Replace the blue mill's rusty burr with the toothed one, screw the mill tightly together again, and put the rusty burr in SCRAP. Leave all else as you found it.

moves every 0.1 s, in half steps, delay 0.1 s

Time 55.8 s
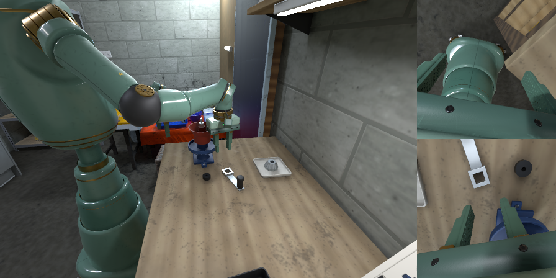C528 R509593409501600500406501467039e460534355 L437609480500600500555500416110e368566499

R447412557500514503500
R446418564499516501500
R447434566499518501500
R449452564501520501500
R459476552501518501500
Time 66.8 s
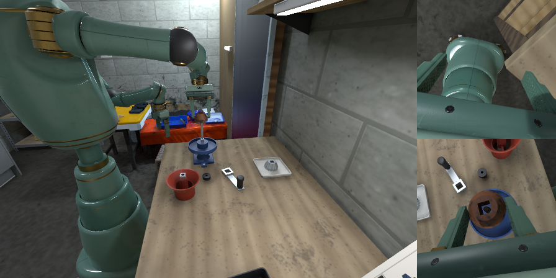C528 R489568430502581442400500498053e480502393 L438609480500600500555500416110e368566499

R506484457499506501500
R514512427499506501500
R518532407500506500500
R522540397499508499500
R524542391499508499500
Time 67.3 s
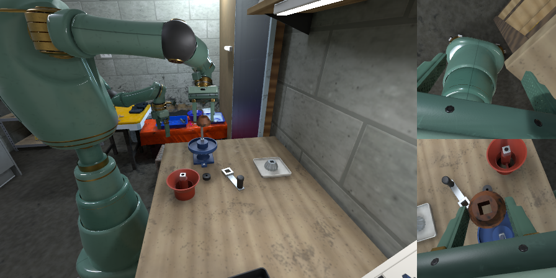C528 R493571413498581442400500503053e479502380 L438609480500600500555500416110e368567499

R526544392500506500500
R527544393500506500500
R529544392499506499500
R530546393499506499500e467528441
R532548395500506500500
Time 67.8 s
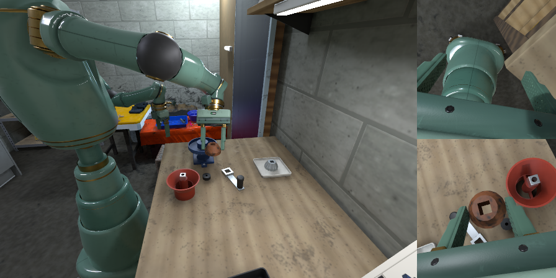C528 R501584384494581441400500510053e473509359 L438609480500600500555500416110e368567499

R532550395500506500500
R532556400500506497500
R530564406500506497500
R525572423
R520578441501504499500
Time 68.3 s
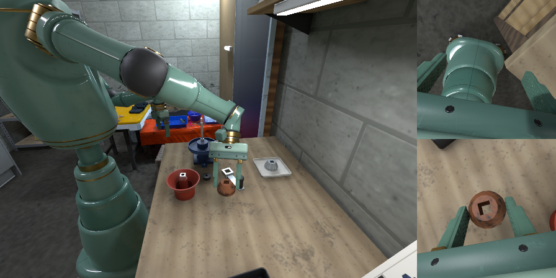C528 R510603354490581442401500516053e466518352 L438609480500600500555500416110e368566499

R511570467
R504558490
R501544501499500499500
R500532503
R499516504
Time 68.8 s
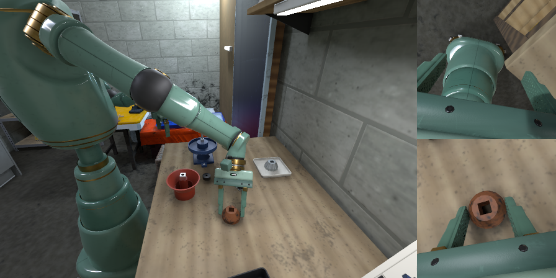C528 R512617349489581442402500518053e466526358 L437609480500600500555500416110e368566499

hold
hold
R500498500
hold
hold
hold
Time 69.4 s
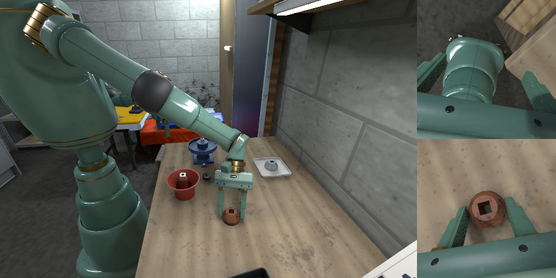C528 R512618349489581442402500518053e466527360 L438609480500600500555500416110e368566499

R500500500500500500516
hold
R499498501
R499484504
R501466511
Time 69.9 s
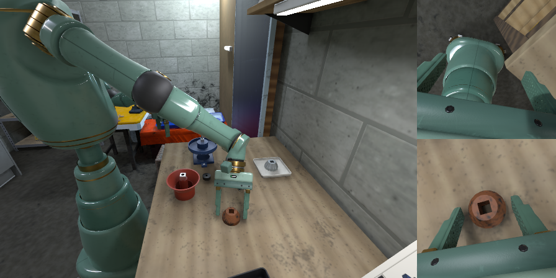C528 R512617350489581442402500518069e466527359 L438609480500600500555500416110e368566499

R502450515
R504438520500500500504
R513444525499488501500
R526460531497472500500
R550482546494454500500
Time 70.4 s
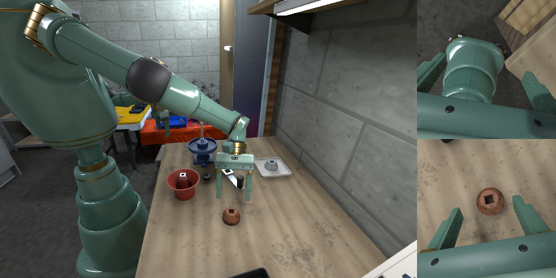C528 R515604356496580441400500508073e467520355 L437609480500600500555500416110e368566499

R571500565492438501500
R580508579491426498500
R582510588493420496500
R578506596491420495500
R573500599493420493500e511502533
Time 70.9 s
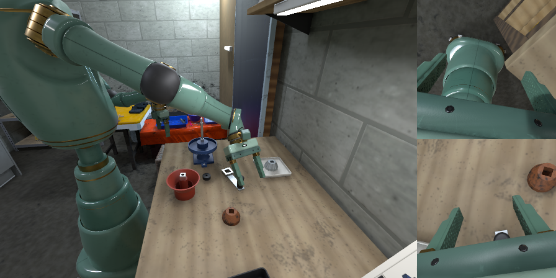C528 R534605375532576444413500450073e470524364 L438609480500600500555500416110e368566499

R568494605494418492500
R564488609494420492500
R556488606497424492500
R547488595499430492500
R533494569498444493500
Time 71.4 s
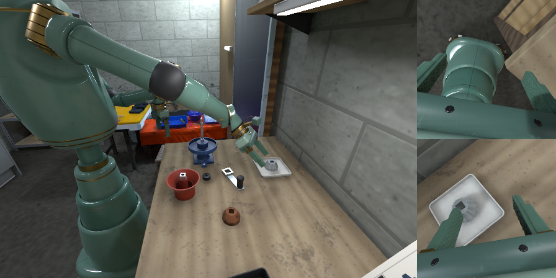C528 R551603403567571477468500405073e472524372 L437609480500600500555500416110e368566499

R519502538500462494500
R511506518501478496500
R503502505
hold
hold
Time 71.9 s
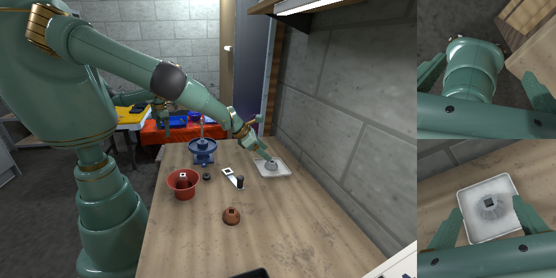C528 R555603411573568494492500400073e473524372 L438609480500600500555500416110e368566499

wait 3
R500500497
hold
R501498499
hold
hold
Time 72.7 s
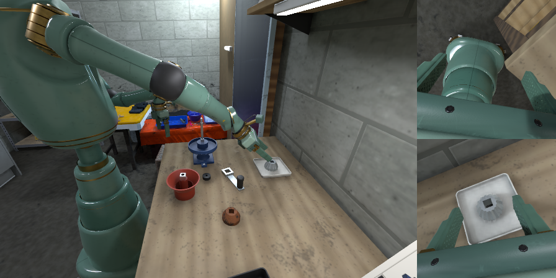C528 R555603410573568494492500400073e472524372 L437609480500600500555500416110e368566499

R506518500
R514538499
R518546500499500501500
R516544500
R511538499
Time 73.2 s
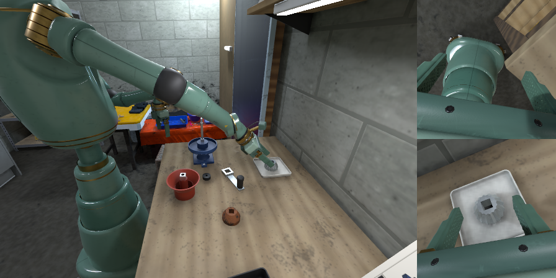C528 R558611410573569494491500400073e472528379 L438609480500600500555500416110e368566499

R507530498
R504516498
hold
hold
R500498500500500500465
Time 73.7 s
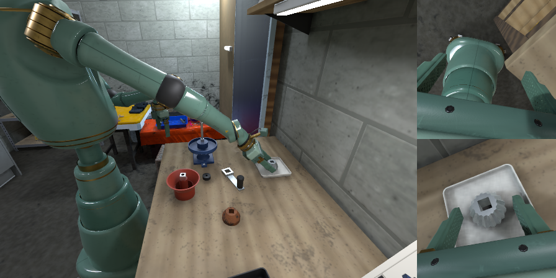C528 R560617410573569494492500400073e470534387 L437609480500600500555500416110e368566499

hold
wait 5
R497500500
R499500501
hold
hold
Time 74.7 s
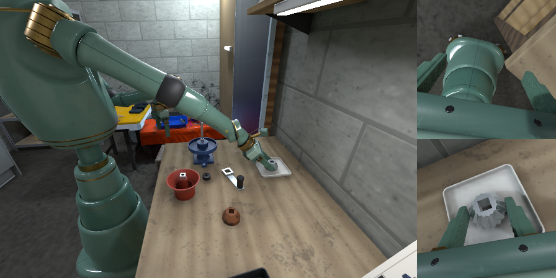C528 R560617410573569494491500400053e470534387 L437609480500600500555500416110e368566499

R499478501
R497454503
R490432505
R475422510e515446438
R453414517501500501500
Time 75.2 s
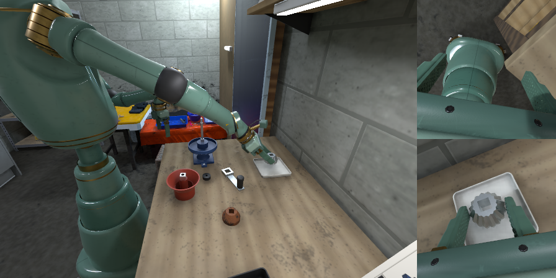C528 R557604412572569494492500400053e473525376 L438609480500600500555500416110e368566499

R433416524
R421418529
R414424528
R410430530
R407434530
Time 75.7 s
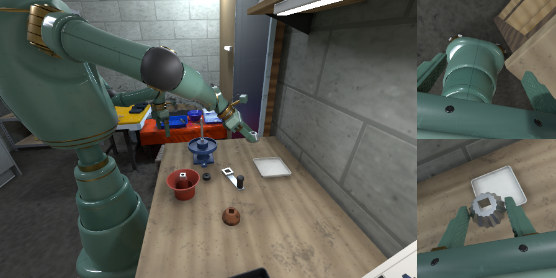C528 R538586418572569494492500400053e472516362 L438609480500600500555500416110e368566499

R404436530
R403438529
R403442529e504488501
R401446527e508490512
R401450527e510500522
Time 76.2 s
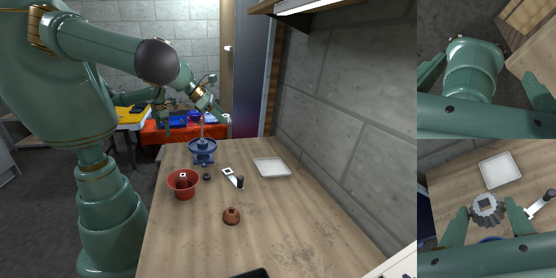C528 R511569425572569495492500400053e471512358 L437609480500600500555500416110e368566499

R407458527500500497500e513504530
R424472523
R443490516
R468516509
R487538502
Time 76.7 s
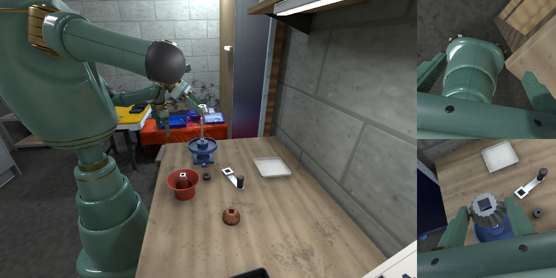C528 R490564431572569494492500400053e474514366 L437609480500600500555500416110e368566499

R497550500
R497552500
R497552500
R497552500500498500500
R497554500
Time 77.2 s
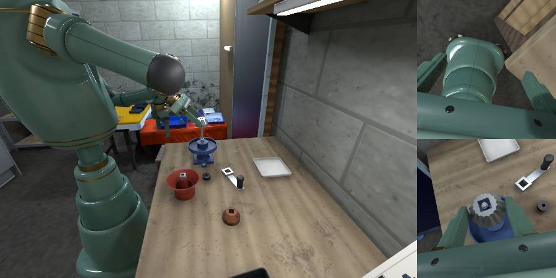C528 R490578431572569494492500400053e473520368 L438609480500600500555500416110e368566499

R499552499
R500546500
R499536501
R499518499
R499504499
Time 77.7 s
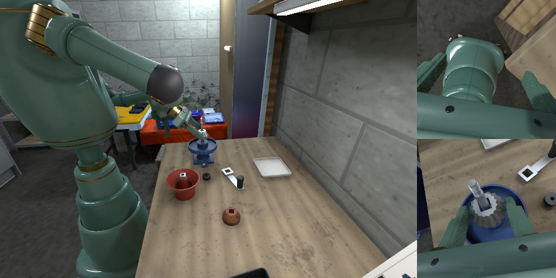C528 R490590431572569495493500400053e471526370 L438609480500600500555500416110e368566499

hold
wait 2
R497500500
R497502500
R499506501499502499500
R500508500
